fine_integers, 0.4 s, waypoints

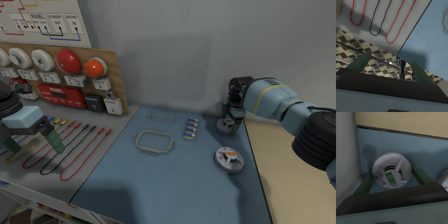R 697 -289 24, 0 -1 -100, -100 -10 0, 99. L 433 346 180, -1 0 -100, 0 -100 0, 110. Base. Camera 209 1 472, 80 0 -61, 0 -100 0
69664,-28894,2377,23220,-21050,124,9882,43313,34639,17995,31392,37,-178,11000,0,0,0

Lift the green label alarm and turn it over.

69669,-28892,1308,26659,-16423,31,8884,43560,34613,17991,31405,35,-257,11000,-5,-45,-1
